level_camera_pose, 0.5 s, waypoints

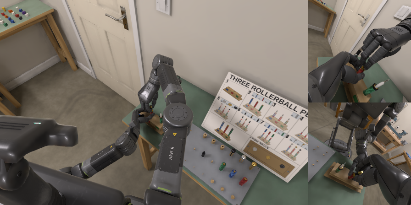R -53 767 560, 0 100 -1, -69 -1 -73, 8, tips 15 34 125, 24 58 125, 7 57 125, -10 40 66, -22 39 60. L -54 809 558, 79 32 52, 55 0 -83, 9, tips 15 -35 125, 24 -58 125, 6 -60 125, -10 -43 56, -22 -42 51. Base. Camera 868, -4 79 61, 100 5 0
R487692390500600499431499427008t500500500i500500500m500500500r500500500l500500500 L486702390579532552555500417009t500500500i500500500m500500500r500500500l500500500 B500500500

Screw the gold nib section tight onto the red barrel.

R487692390500600499400500507000t501507497i499495499m499494498r500500498l500500498 L487702389579532552555500417000t501489497i499506498m500507497
